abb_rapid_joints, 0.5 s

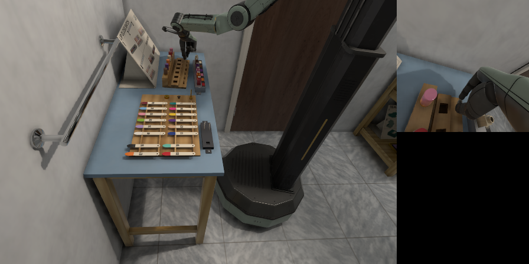R joints 22 33 47 -38 -79 92, 605 -338 808, 0 0 -100, -28 -96 0, 2, tips 20 40 149, 22 70 150, 8 53 88, -14 48 78. Torso joints 740. Base. Camera 328 937 1415, 9 -71 -69, -98 -18 6
MoveAbsJ [21.6,32.8,47.3,-37.6,-78.7,91.6], vmax, fine, tool0;
g_MoveTo 2.3;
Set_thumb [19.6,40.1,149.0];
Set_index [21.8,70.2,150.3];
Set_middle [8.0,52.8,87.9];
Set_ring [-13.6,48.5,77.9];
Set_torso [740.3];
Set_base [0.0,0.0,0.0];

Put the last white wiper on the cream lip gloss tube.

MoveAbsJ [16.8,23.7,68.1,-46.9,-92.8,90.0], vmax, fine, tool0;
g_MoveTo 0.8;
Set_thumb [19.7,41.5,148.7];
Set_index [22.2,68.9,149.6];
Set_middle [8.0,52.8,87.8];
Set_ring [-13.6,48.4,78.3];
Set_base [0.1,0.0,0.0];
